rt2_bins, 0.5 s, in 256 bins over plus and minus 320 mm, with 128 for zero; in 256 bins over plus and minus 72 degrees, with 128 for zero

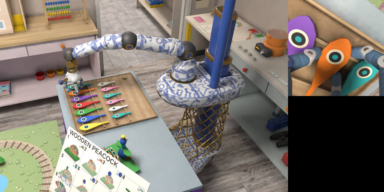R 679 -149 24, 0 -1 -100, 3 -100 1, 51, tips 0 -35 147, 30 18 146, -27 16 146. Base. Camera 835 1339 1140, -29 -73 -62, -94 35 2

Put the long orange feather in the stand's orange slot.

0 128 128 137 128 128 128 194 128 128 128 128 127 128 128 127 129 128 128 128
